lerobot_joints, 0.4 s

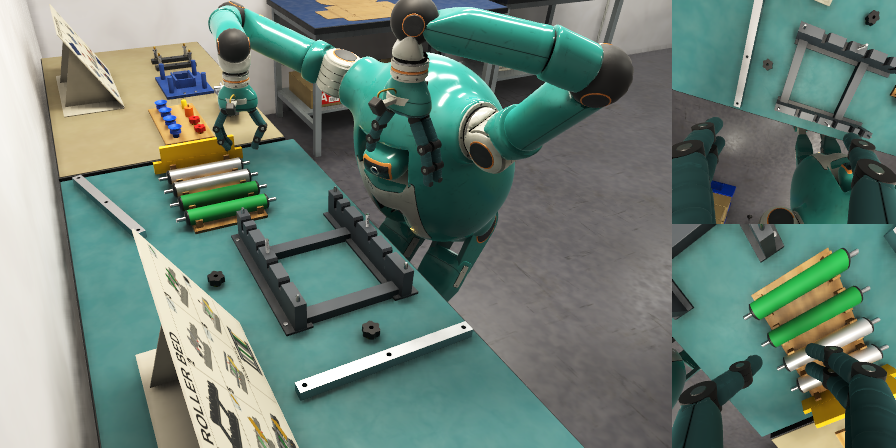R joints 122 93 -74 129 -67 92 -74, 383 -249 162, 0 0 -100, 75 -66 0, 47, tips 0 -33 146, 12 31 147, -12 31 147. L joints 9 135 52 105 -42 100 -41, 363 247 315, 0 0 -100, 0 -100 0, 126, tips 0 75 145, 12 -74 147, -12 -74 147. Torso joints 389. Base. Camera 1018 825 765, -55 -62 -56, -76 65 2
{"right_j1.pos": 122.0, "right_j2.pos": 92.5, "right_j3.pos": -74.4, "right_j4.pos": 128.8, "right_j5.pos": -67.1, "right_j6.pos": 92.2, "right_j7.pos": -74.0, "right_grip.pos": 37, "right_thumb_x.pos": 0.0, "right_thumb_y.pos": -32.6, "right_thumb_z.pos": 145.7, "right_index_x.pos": 11.5, "right_index_y.pos": 31.3, "right_index_z.pos": 146.5, "right_middle_x.pos": -11.5, "right_middle_y.pos": 31.3, "right_middle_z.pos": 146.5, "left_j1.pos": 8.8, "left_j2.pos": 135.0, "left_j3.pos": 51.7, "left_j4.pos": 105.3, "left_j5.pos": -42.0, "left_j6.pos": 99.5, "left_j7.pos": -40.7, "left_grip.pos": 100, "left_thumb_x.pos": 0.0, "left_thumb_y.pos": 75.1, "left_thumb_z.pos": 145.4, "left_index_x.pos": 11.5, "left_index_y.pos": -74.1, "left_index_z.pos": 146.5, "left_middle_x.pos": -11.5, "left_middle_y.pos": -74.1, "left_middle_z.pos": 146.5, "t1.pos": 389.1, "forward.pos": 0.0, "left.pos": 0.0, "turn_left.pos": 0.0}

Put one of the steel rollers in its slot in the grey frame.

{"right_j1.pos": 118.4, "right_j2.pos": 95.6, "right_j3.pos": -76.2, "right_j4.pos": 127.4, "right_j5.pos": -70.4, "right_j6.pos": 89.9, "right_j7.pos": -61.7, "right_grip.pos": 38, "right_thumb_x.pos": 0.0, "right_thumb_y.pos": -32.9, "right_thumb_z.pos": 145.7, "right_index_x.pos": 11.5, "right_index_y.pos": 31.8, "right_index_z.pos": 146.8, "right_middle_x.pos": -11.5, "right_middle_y.pos": 31.8, "right_middle_z.pos": 146.8, "left_j1.pos": 8.8, "left_j2.pos": 135.0, "left_j3.pos": 51.7, "left_j4.pos": 105.3, "left_j5.pos": -42.0, "left_j6.pos": 99.6, "left_j7.pos": -40.7, "left_grip.pos": 100, "left_thumb_x.pos": 0.0, "left_thumb_y.pos": 75.1, "left_thumb_z.pos": 145.4, "left_index_x.pos": 11.5, "left_index_y.pos": -74.1, "left_index_z.pos": 146.5, "left_middle_x.pos": -11.5, "left_middle_y.pos": -74.1, "left_middle_z.pos": 146.5, "t1.pos": 389.1, "forward.pos": 0.2, "left.pos": -0.1, "turn_left.pos": 0.0}
